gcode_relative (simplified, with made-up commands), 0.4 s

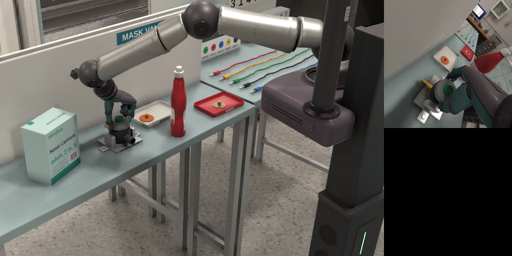R 518 403 972, 0 0 -100, 31 -95 0, 57, tips 14 10 124, 24 82 126, 6 82 125, -10 42 57, -22 41 52. Base. Camera -786 1077 1784, 70 -51 -50, -58 -81 3

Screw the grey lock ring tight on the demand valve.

G91 G1 X0.0 Y0.5 Z0.8 A0.3 B-0.2 C36.8 S67.4
M100 (thumb) -0.9 -8.5 0.0
M100 (index) 0.0 7.2 0.2
M100 (middle) -0.1 7.1 0.3
